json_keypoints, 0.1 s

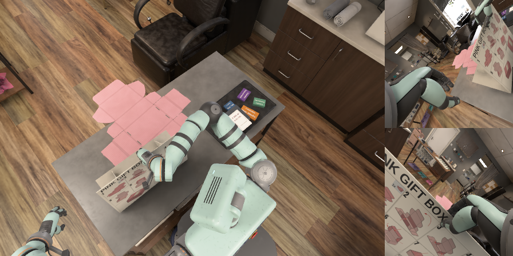R 429 74 295, 21 -1 -98, 98 -3 21, 0, tips 13 32 104, 18 41 104, 3 42 104. L 421 417 343, 14 -10 -98, -80 57 -17, 24, tips 12 -21 105, 18 -57 105, 4 -57 105. Base. Camera 66 200 1252, 31 -34 -89, -68 -73 4
{"right": {"points": [404.5, 75.4, 412.0, 419.4, 74.6, 292.5, 439.0, 74.0, 296.7], "thumb": [12.6, 31.6, 103.6], "index": [18.0, 41.3, 104.5], "middle": [2.7, 41.7, 104.3]}, "left": {"points": [404.2, 429.6, 461.0, 403.3, 429.7, 339.0, 438.7, 404.7, 346.7], "thumb": [12.2, -20.9, 104.7], "index": [17.8, -57.4, 105.2], "middle": [3.5, -57.5, 105.0]}, "base": [0.0, 0.0, 0.000]}

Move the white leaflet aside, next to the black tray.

{"right": {"points": [403.7, 75.7, 457.5, 419.1, 75.0, 338.1, 438.6, 74.4, 342.3], "thumb": [17.4, 63.1, 86.1], "index": [15.3, 23.3, 94.4], "middle": [4.6, 30.9, 97.9]}, "left": {"points": [403.9, 429.5, 461.1, 403.2, 429.7, 339.1, 438.3, 404.9, 346.7], "thumb": [12.8, -21.1, 103.9], "middle": [3.6, -57.7, 105.1]}, "base": [0.1, 0.1, 0.000]}
